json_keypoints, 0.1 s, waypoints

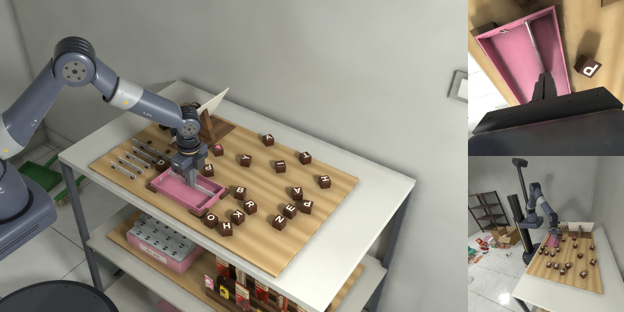R 471 -341 36, 1 0 -100, 100 -1 1, 1. Base. Camera -382 -1139 1085, 62 46 -63, 60 -80 0
{"arm": {"points": [470.0, -341.1, 156.0, 460.6, -340.5, 36.0, 481.6, -340.7, 36.2]}, "base": [0.0, 0.0, 0.000]}

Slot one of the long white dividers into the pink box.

{"arm": {"points": [469.9, -341.2, 155.0, 460.8, -340.7, 34.9, 481.2, -340.8, 35.1]}, "base": [0.2, 0.0, 0.000]}
